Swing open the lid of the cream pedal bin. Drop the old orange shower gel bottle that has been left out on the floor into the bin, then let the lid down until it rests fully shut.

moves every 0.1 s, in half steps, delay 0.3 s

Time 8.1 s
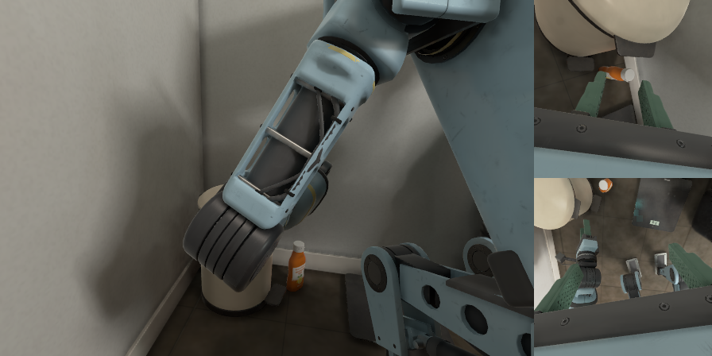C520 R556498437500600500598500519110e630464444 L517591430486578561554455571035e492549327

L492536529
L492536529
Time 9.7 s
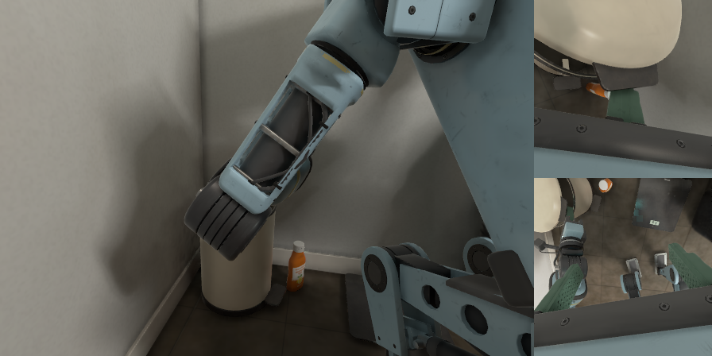C520 R556498438500600500598500519110e630464444 L508575446483577562556456570000e485546343

L433422531502500506500e463464531
L429430533502500506500e464462529
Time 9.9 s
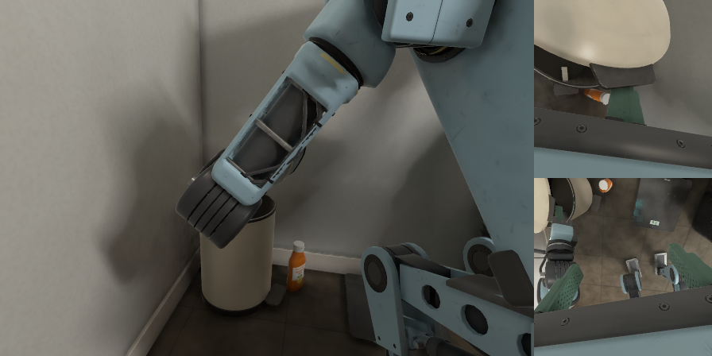C520 R556498438500600500598500519110e630464444 L503565448481575563558456569000e481543346

L423436534504498506500
L419446536504498506500
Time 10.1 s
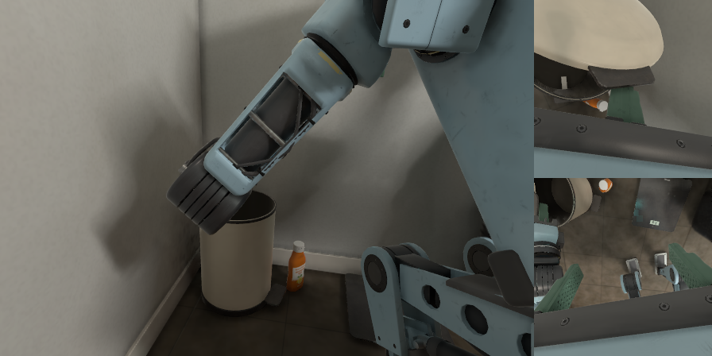C520 R556498437500600500598500519110e630464444 L498558450480574564558457569000e479542348

L415452537504500506500
L415460537504500506500
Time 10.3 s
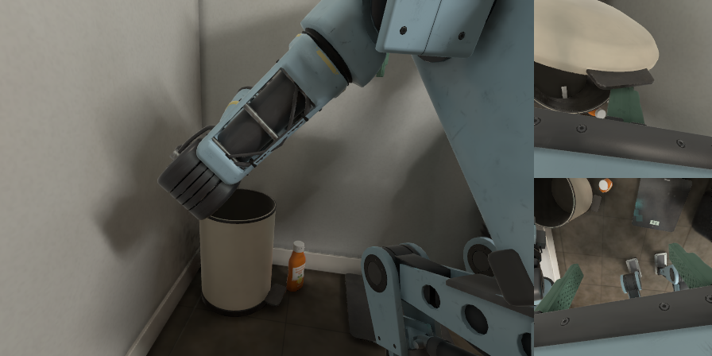C520 R556498437500600500598500519110e630464444 L490550454478574564559458568000e475537351

L415468537502500506500
L425478534502500506500
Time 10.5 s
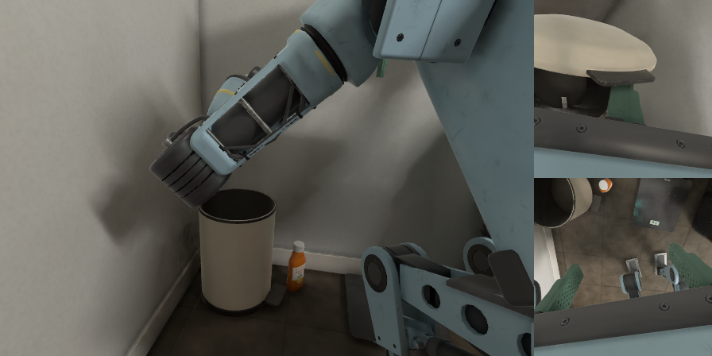C520 R556498438500600500598500519110e630464444 L482544458476572565560458568000e471534354

L440488527
L456494519502500504500
